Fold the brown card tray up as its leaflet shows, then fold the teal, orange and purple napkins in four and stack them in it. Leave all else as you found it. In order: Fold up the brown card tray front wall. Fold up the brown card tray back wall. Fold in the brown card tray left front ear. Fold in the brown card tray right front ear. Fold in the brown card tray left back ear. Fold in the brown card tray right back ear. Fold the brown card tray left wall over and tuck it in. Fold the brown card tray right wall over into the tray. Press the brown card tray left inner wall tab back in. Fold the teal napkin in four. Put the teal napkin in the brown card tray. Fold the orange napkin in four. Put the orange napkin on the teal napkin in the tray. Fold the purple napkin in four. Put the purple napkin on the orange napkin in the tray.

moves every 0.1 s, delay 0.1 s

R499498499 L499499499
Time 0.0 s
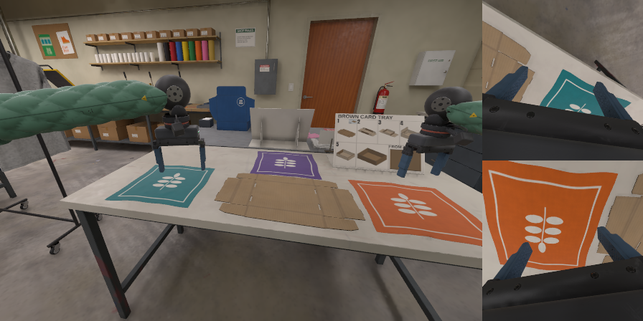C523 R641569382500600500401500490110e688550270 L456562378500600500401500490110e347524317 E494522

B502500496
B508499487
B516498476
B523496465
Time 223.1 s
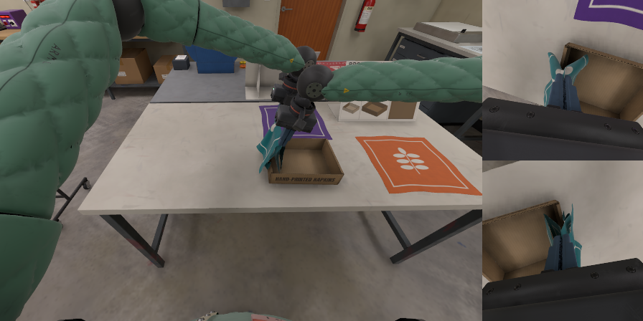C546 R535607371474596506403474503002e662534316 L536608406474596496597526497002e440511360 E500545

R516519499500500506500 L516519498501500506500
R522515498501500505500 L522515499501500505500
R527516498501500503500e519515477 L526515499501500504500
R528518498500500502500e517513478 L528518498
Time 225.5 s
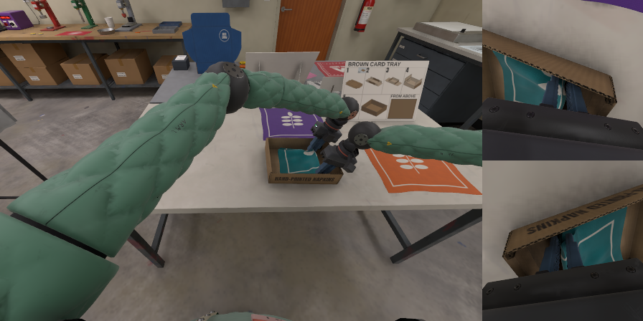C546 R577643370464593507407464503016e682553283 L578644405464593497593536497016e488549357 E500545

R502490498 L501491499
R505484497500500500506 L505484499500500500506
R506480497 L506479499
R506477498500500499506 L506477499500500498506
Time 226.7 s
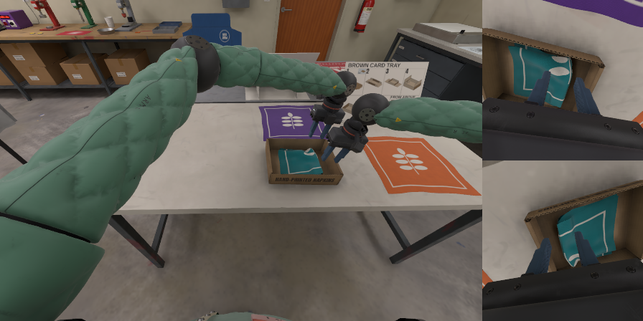C546 R581624370483598506402482504040e682546284 L579624405486599496599514495040e472538362 E500545

hold
hold
R496498499 L496497499
R496498499 L496498499
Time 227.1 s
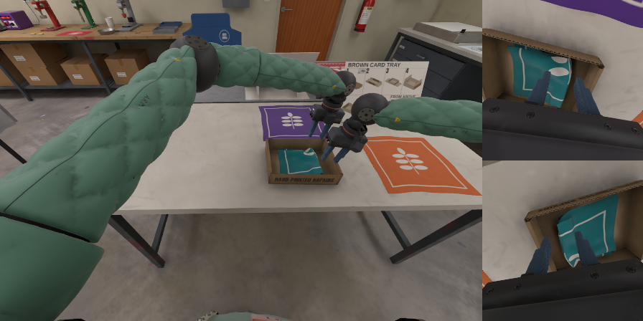C546 R580624371483598505402482504040e682546284 L578624405486599495599514495040e470537362 E500545

R497498499 L497498500
hold
hold
hold
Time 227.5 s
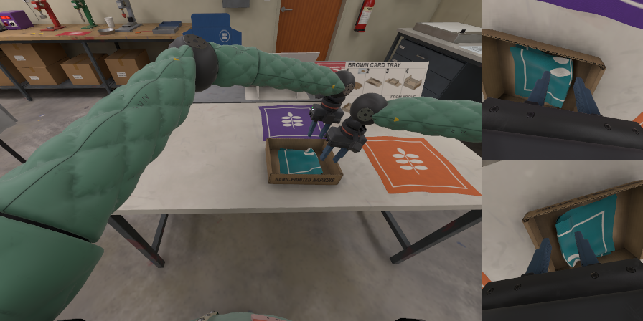C546 R580624371483598505402482504040e681546285 L578624406486599495599514495040e470537362 E500545

R504497501499508499500 L488497498500508498503
R510495503498516498504 L477496497500515497504
R512494504497519498500 L471494497499518496500
R512495504497519498500 L474494496499518496505
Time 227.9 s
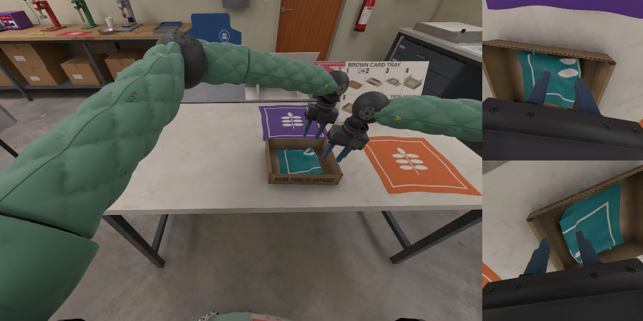C546 R583623372485599506403484520044e681546284 L571623405488599497597511480044e463536364 E500545

R513495504497519498500 L474495496499518496500
R513495504497519498504 L475496496499518496500
R514495504497519498500e499496502 L475496496500518496500
R513495504497519498500 L475495496500518496504
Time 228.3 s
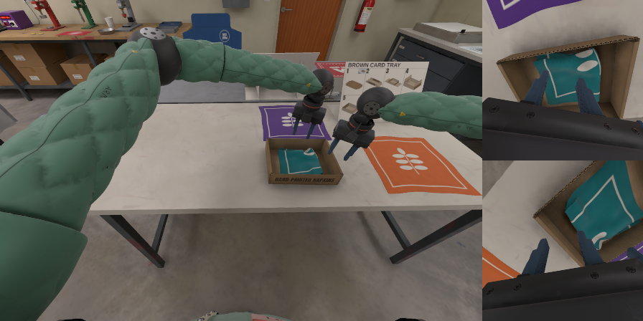C546 R590621374490599504415489551048e683545282 L559621404495600499587504451046e444534366 E500545

R512494504497519498500 L474494496499518496500
R512496504497519498500 L473495496499518496500
R510498507498518498500 L477498495499518497500
R508499510498518499500 L480500494500518499500
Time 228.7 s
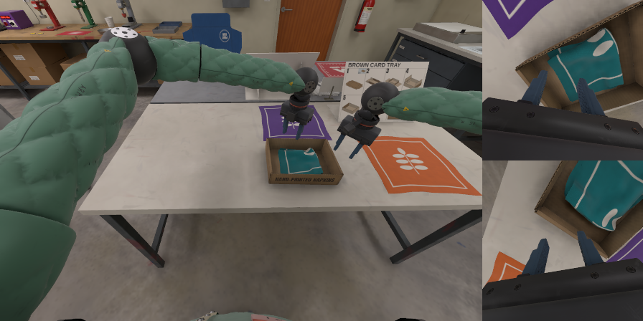C546 R595620376493600503430493571048e683545282 L550620403499600499573500431050e434535366 E500545

R506500511499518499500 L482500493500518500500
R505500511499518498500 L483500492500519500500
R505500511499517498500e495497512 L482500492500519500500
R505500511499517499500e494497513 L481500492500519500500e488503499
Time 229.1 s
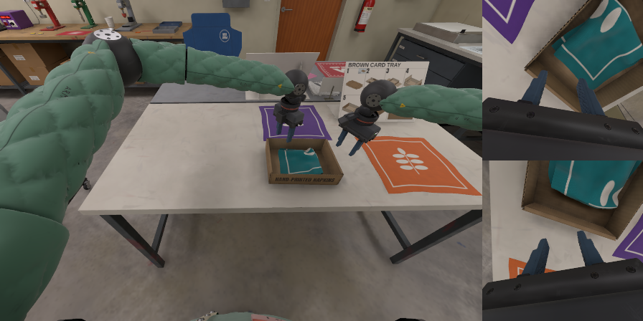C546 R598621381495600502452496588048e682545285 L542621400500600499550499414050e424536366 E500545

R506500511499518499500e494500513 L481500493501518500500
R505499510500518498500e493500514 L482500493501518500500
R506501510500518498500e494499512 L482501492500518500500
R506500511499517499500 L482500492500518500500
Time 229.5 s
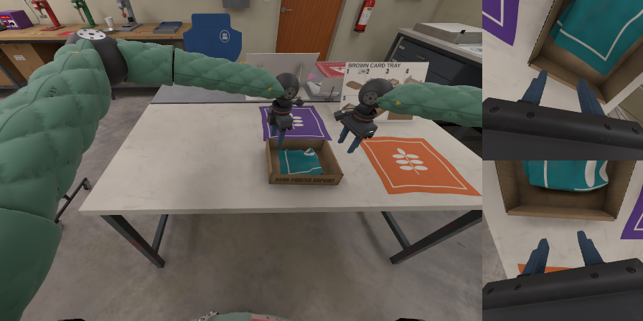C546 R602622387498600502481498598048e680543289 L534622397500600500521500402050e415535365 E500545

R506499512499518499500 L481500493500519500500
R505499510499517499500 L482500493500518500500
R503499505500510499500 L489500495500511500500
hold
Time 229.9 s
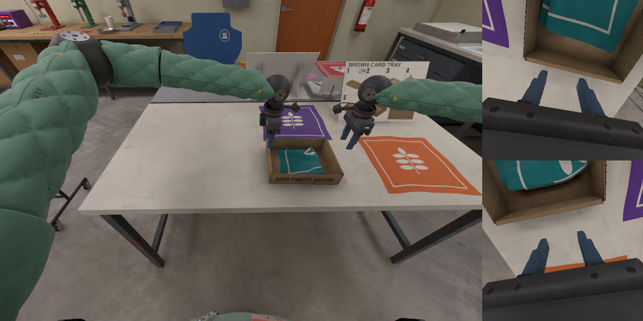C546 R604622391500600500503500600048e679543291 L527622395500600501497501400050e408536363 E500545

hold
R499499499500500500500
hold
hold
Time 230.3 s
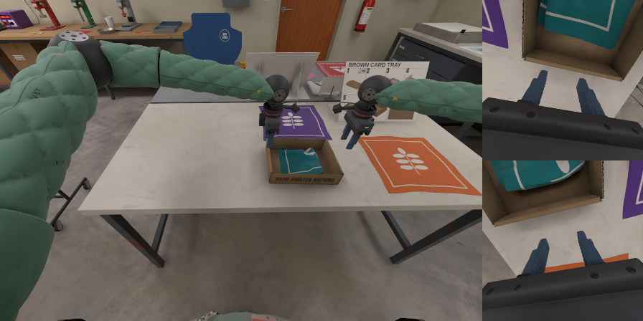C546 R604622392500600500503500600048e679543291 L527622395500600500496500400050e408536363 E500545

R500498499
L500499498
L501499498
hold
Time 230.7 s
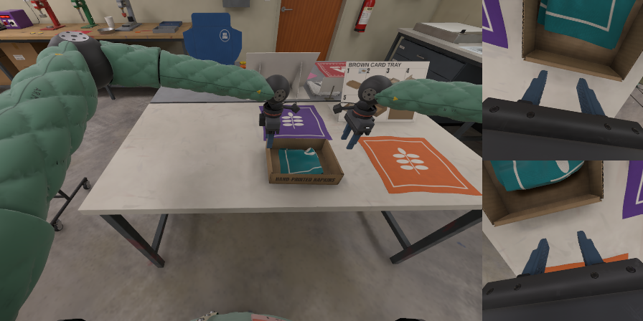C546 R605622392500600500503500600048e679543291 L528622394500600500497500400050e408536363 E500545

hold
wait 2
L499498499 B500496500
B500491500
B500486501
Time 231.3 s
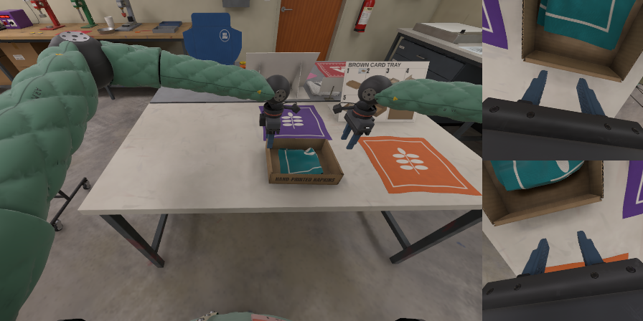C546 R605622392500600500503500600048e680543291 L528622395500600500497500400050e410536363 E500545

B500481500
B500477500
B500472500
B500467500
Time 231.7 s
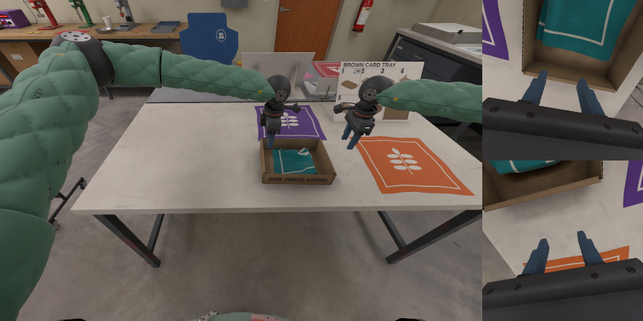C546 R605622392500600500503500600048e680543291 L528622394500600500497500400050e409536363 E500545

B500463500
B500460500
B500456500
B500454500
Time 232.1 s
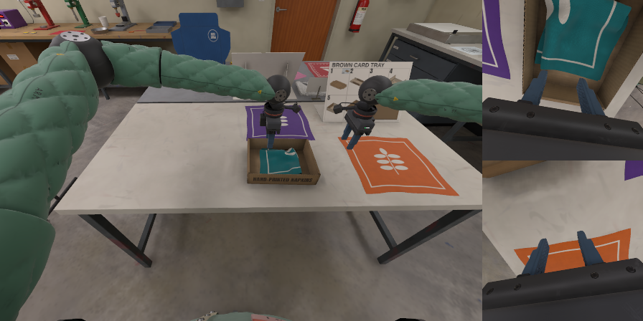C546 R605622392500600500503500600048e680543291 L528622395500600500497500400050e409536363 E500545

B500452500
B500451500
B500447500
B500447501
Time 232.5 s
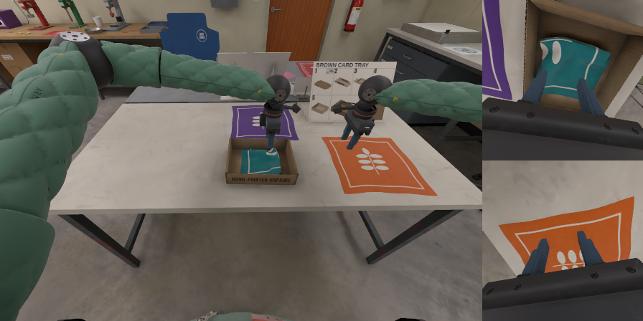C546 R605622392500600500503500600048e679543291 L528622395500600500497500400050e409536363 E500545

B500447500
B500447500
B500448500
B500450500
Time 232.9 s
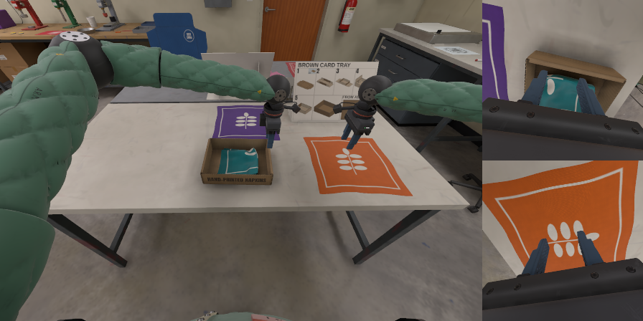C546 R604622392499600500503500600048e682543291 L528622395499600500497500400050e411536363 E500545

B500452500
B500453500
B500456500
B500458500
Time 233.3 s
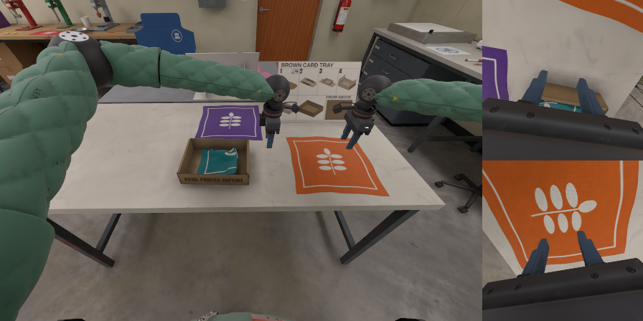C546 R604622392500600500503500600048e679543291 L528622395500600500497500400050e408536363 E500545

B500461500
R499498499 B500465501
B500470500
B500473500
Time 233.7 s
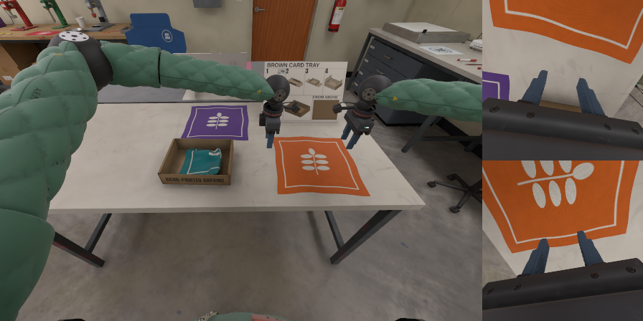C546 R604622392499600500503500600048e678543291 L527622395499600500497500400050e407536363 E500545

B500478500
B500484500
B500488500
B500493500
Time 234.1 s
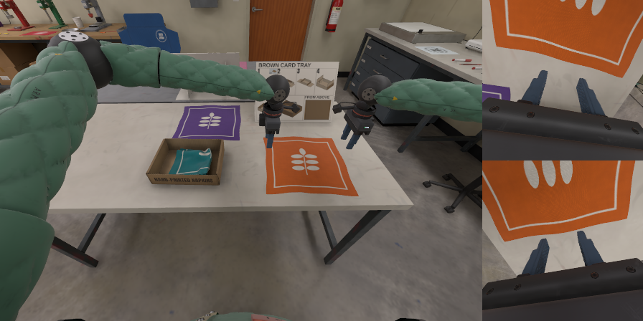C546 R604622392500600500503500600048e679543291 L527622395500600500497500400050e408536363 E500545

hold
hold
R500513498 L500513498500500500497
R502528497500500500496 L502528497
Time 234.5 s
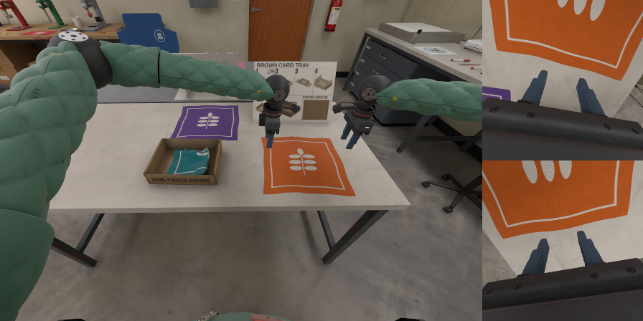C546 R604622392500600500503500600048e679543291 L527622395500600500497500400050e408536363 E500545

R504535497 L503534498
R503533498500501500494 L502533499500501499494
R501532497e494509512 L501533497
R500530496 L500530497
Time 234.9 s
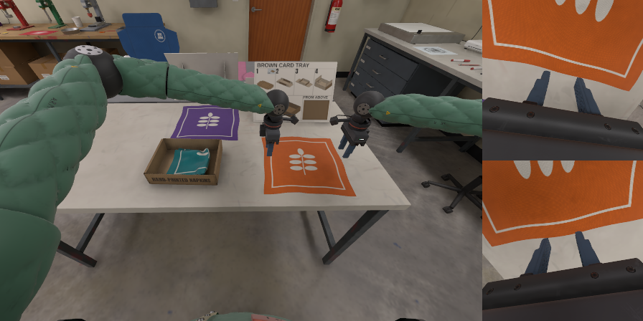C546 R606636391500600500504500600042e679548292 L529636394500600500496500400042e410544365 E500545

R500520498 L500520498
R500511498 L499512498
R500505499 L500506499
R500506498 L499505499
